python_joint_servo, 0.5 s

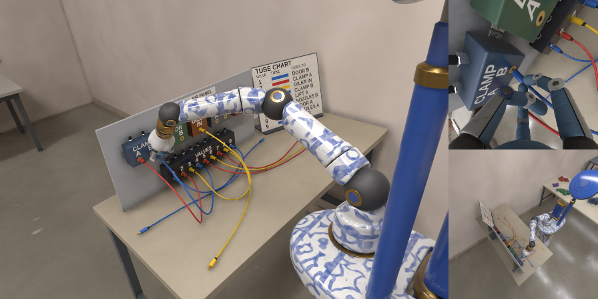R joints 10 60 67 66 98 -61 57, 743 205 230, 59 1 -81, -81 1 -59, 17, tips 0 28 102, 8 4 143, -10 5 144. Torso joints 576. Base. Camera -171 672 814, 65 -57 -51, -70 -71 -9
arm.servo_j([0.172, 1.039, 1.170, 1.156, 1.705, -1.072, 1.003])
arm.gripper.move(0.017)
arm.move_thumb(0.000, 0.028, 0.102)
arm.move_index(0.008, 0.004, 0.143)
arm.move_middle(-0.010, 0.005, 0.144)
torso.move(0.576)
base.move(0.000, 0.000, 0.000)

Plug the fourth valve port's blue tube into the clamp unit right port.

arm.servo_j([0.120, 1.087, 1.162, 1.016, 1.711, -1.083, 0.918])
arm.gripper.move(0.007)
arm.move_thumb(0.000, 0.028, 0.101)
arm.move_index(-0.005, 0.000, 0.135)
arm.move_middle(0.003, 0.000, 0.136)
